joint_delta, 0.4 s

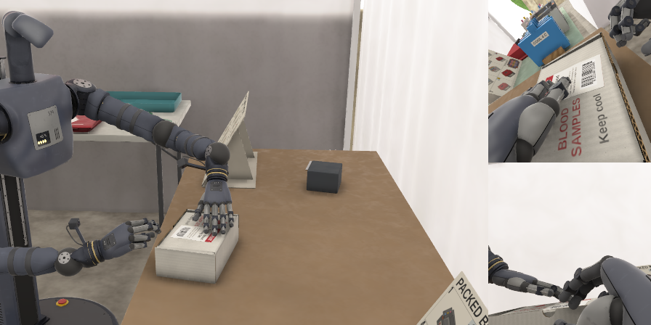R joints 7 29 -18 95 -16 22 88, 577 -145 860, 53 82 -20, 60 -20 77, 19, tips 16 30 124, 24 64 125, 6 64 126, -10 40 66, -22 39 60. L joints 69 12 -62 52 88 -56 -36, 681 -14 831, 3 -17 -99, -44 88 -16, 30, tips 56 -104 75, 26 -142 97, 4 -154 100, -18 -145 97, -40 -123 85. Torso joints 601. Base. Camera 1311 -1272 1516, -37 87 -33, 92 39 1

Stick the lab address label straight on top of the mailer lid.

R521475493435498539483501t501499500i500500500m500500500r500500499l500500500 L507485489469497480498486t500500500i501499499m500511512r501507507l500500500 B500500500
